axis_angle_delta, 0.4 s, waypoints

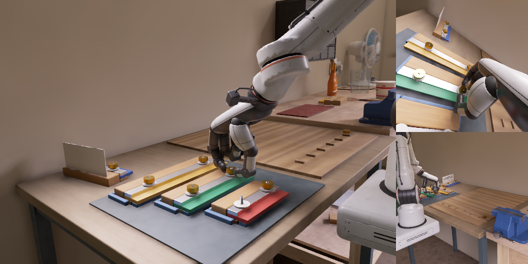R 410 272 31, -1 -1 -100, 97 -22 -1, 15, tips 24 41 154, 24 93 158, 9 61 105, -14 57 93, -30 56 84. Camera -38 858 317, 67 -71 -24, -73 -68 -4

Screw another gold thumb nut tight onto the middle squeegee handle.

position: 0.0 0.0 -0.1; rotation: 0.47 0.48 -0.74 0.1; gripper: 0.9; thumb: 0.0 0.4 0.0; index: 0.1 -0.5 -0.2; middle: 0.0 0.0 0.0; ring: 0.0 0.0 -0.1; little: 0.0 0.0 0.0
